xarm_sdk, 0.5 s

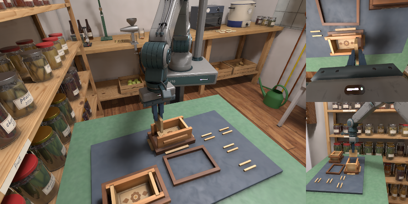R 608 -186 155, 0 0 -100, 32 -95 0, 9. Base. Camera 1031 -204 516, -82 1 -57, 4 100 -5
arm.set_servo_cartesian([608.2, -185.9, 155.0, -179.9, 0.2, 18.7])
arm.set_gripper_position(68)
base.move(0.0, 0.0, 0.0)

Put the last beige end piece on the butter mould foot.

arm.set_servo_cartesian([609.1, -189.3, 150.9, -180.1, 0.2, 17.4])
arm.set_gripper_position(0)
